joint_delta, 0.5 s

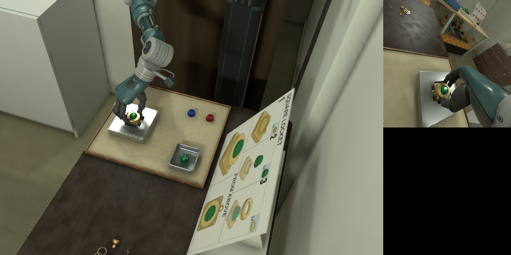R joints 23 24 -45 93 -3 -82 73, 543 -129 56, 0 -1 -100, 87 -50 1, 34, tips 12 23 124, 24 72 125, 7 71 125, -10 43 56, -22 41 51. Torso joints 773. Base. Camera 1157 338 901, -59 -25 -77, -44 90 4

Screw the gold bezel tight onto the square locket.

R501491502494492487512485t509517496i499490498m500493498r500501500l500500500 B500500500
